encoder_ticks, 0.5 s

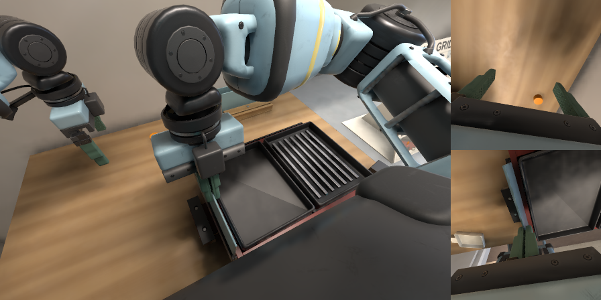R joints 127 26 -81 120 116 -96 -84, 330 -70 153, -24 -1 -97, 0 -100 0, 2. L joints 127 22 -92 79 97 -93 -33, 580 112 112, 0 1 -100, 100 1 0, 110. Torso joints 381. Base. Head -25 50. Camera 193 -33 429, 58 -27 -77, -42 -91 0
3490,2349,1128,3413,3371,952,1096,2,3491,2300,998,2941,3151,994,1675,110,381,0,0,2048,1764,2619

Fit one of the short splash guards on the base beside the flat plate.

3476,2352,1121,3419,3355,959,1095,0,3491,2300,998,2941,3151,994,1674,110,381,0,0,2048,1766,2619
